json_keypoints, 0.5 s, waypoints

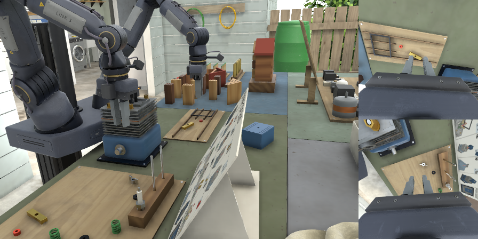R 413 -211 188, -1 0 -100, 100 -7 -1, 22. L 446 242 154, 0 0 -100, 22 -98 0, 26. Base. Camera 926 -806 462, -45 82 -34, 88 47 -5
{"right": {"points": [413.7, -210.7, 308.2, 392.1, -209.2, 188.3, 433.7, -212.1, 188.0]}, "left": {"points": [446.1, 242.4, 274.1, 450.9, 219.9, 154.1, 440.9, 264.8, 154.1]}, "base": [0.0, 0.0, 0.000]}

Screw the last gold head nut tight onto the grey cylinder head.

{"right": {"points": [462.5, -315.3, 269.3, 440.4, -313.6, 149.2, 485.0, -316.7, 149.3]}, "left": {"points": [446.2, 242.2, 274.2, 451.0, 219.7, 154.2, 441.0, 264.6, 154.2]}, "base": [0.0, 0.1, 0.000]}
